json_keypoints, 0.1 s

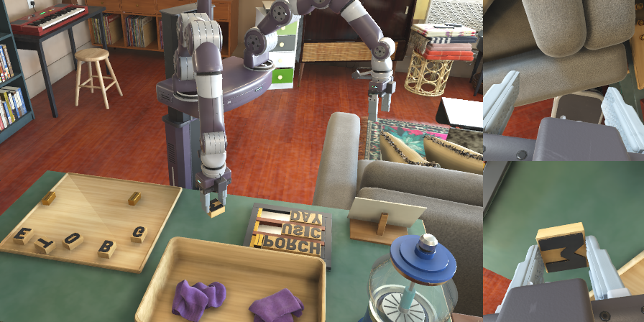R 353 -395 103, -4 4 -100, -22 -97 -3, 49. L 568 234 258, 16 0 -99, 0 -100 0, 94. Base. Camera 1038 -1120 895, -53 66 -54, 77 64 3
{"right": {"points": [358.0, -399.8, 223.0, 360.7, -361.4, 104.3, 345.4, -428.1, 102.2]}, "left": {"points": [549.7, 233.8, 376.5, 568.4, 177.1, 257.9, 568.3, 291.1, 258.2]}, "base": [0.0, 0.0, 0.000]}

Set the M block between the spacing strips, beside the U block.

{"right": {"points": [410.4, -364.9, 220.8, 405.2, -327.8, 103.0, 406.8, -386.8, 99.2]}, "left": {"points": [549.7, 234.1, 376.4, 568.5, 177.3, 257.7, 568.4, 291.3, 257.9]}, "base": [-0.1, 0.0, 0.000]}
